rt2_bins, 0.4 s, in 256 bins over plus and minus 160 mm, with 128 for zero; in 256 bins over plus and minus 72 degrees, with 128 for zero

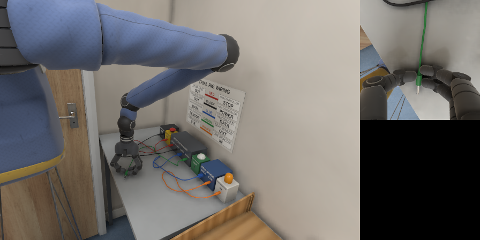R 435 42 6, 0 0 -100, 78 -62 0, 7, tips 0 -18 159, 15 8 161, -15 14 160. Base. Camera 103 -672 612, 62 69 -37, 76 -64 9

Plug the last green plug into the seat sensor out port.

0 128 128 128 128 128 128 255 128 132 127 128 129 127 128 125 127 128 128 128
